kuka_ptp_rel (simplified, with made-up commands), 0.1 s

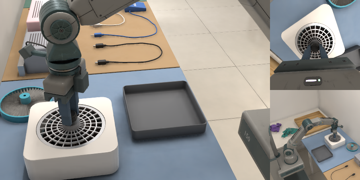R joints 19 36 24 81 -15 65 -148, 638 -28 903, 1 0 -100, -40 -91 -1, 29. Torso joints 396. Camera 582 591 1392, -12 -81 -57, -99 15 0

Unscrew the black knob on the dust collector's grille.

PTP_REL {A1 0.13, A2 0.03, A3 0.21, A4 0.01, A5 -0.15, A6 0.06, A7 -1.31}
GRIP(0.0)
